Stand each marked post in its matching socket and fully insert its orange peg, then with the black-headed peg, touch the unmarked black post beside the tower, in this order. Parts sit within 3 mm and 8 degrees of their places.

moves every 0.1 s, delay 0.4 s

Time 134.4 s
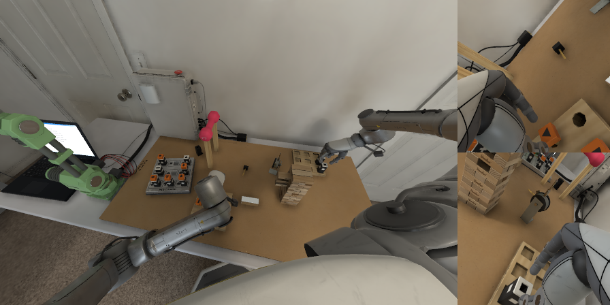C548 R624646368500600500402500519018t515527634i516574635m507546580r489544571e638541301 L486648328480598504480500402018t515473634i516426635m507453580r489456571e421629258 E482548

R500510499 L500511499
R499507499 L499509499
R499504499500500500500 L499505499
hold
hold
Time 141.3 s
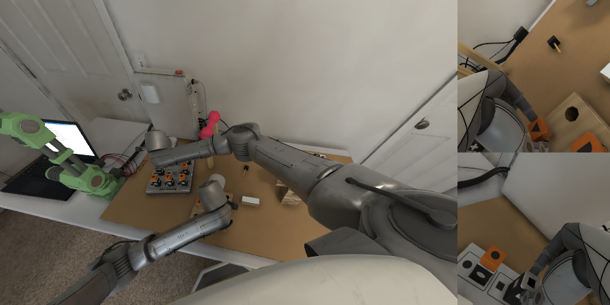C548 R427647376500600500494500600011t515531634i516569635m507548568r489546560e515580334 L487654328480598504480500402018t515473634i516426635m507453580r489456571e421630255 E482548

R503500502502503502500t499518495
R504501502503503502500t499518495
R503501501t499518494
R501502500t499518494
R500503499t499518494
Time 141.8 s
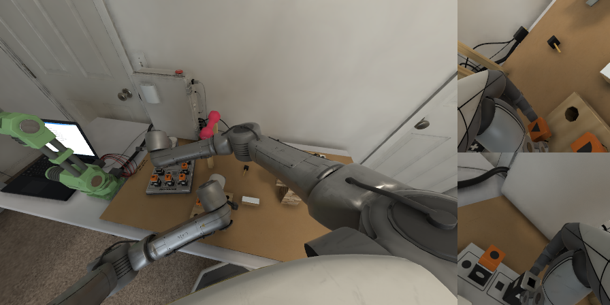C548 R427647376500600500494500600011t515531634i516569635m507548568r489546560e516580334 L487654328480598504480500402018t515473634i516426635m507453580r489456571e421630255 E482548

R500505499t499518495
R501508499t499518495
R501508499t499518495
R501506499t499518495
R501504500t499518495
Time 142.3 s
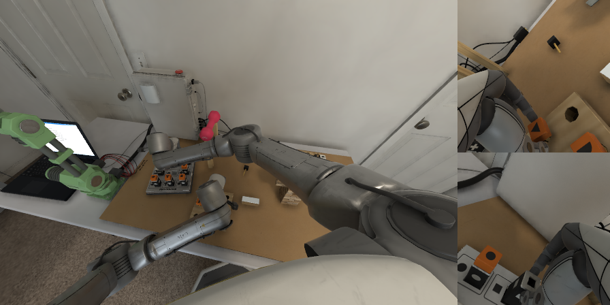C548 R427648377498600502497497600011t515531634i516569635m507548568r489546560e516581333 L487654328480598504480500402018t515473634i516426635m507453580r489456571e421630255 E482548

Rt499518495
Rt499518495
Rt499518495
Rt499518495
Rt499510497i501491497 Lt501497500i500502500
